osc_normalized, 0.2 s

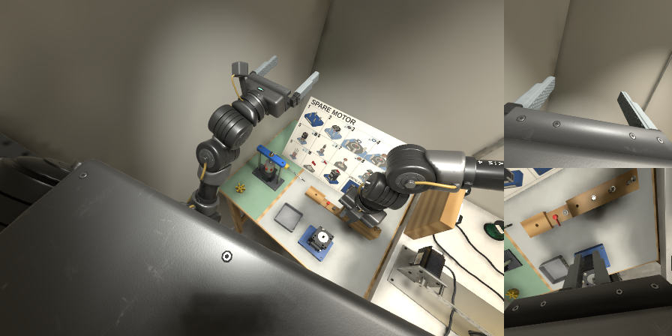R 426 -167 158, 0 1 -100, -41 -91 -1, 18. L 544 138 522, 93 -30 20, -32 -95 7, 110. Base. Camera 112 31 773, 48 24 -85, 44 -90 0

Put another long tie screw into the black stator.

[0.095, -0.085, -0.023, 0.002, -0.003, 0.583, 0.68, 0.000, 0.000, 0.000, 0.000, 0.000, 0.000, -1.00, 0.000, 0.000, 0.000]
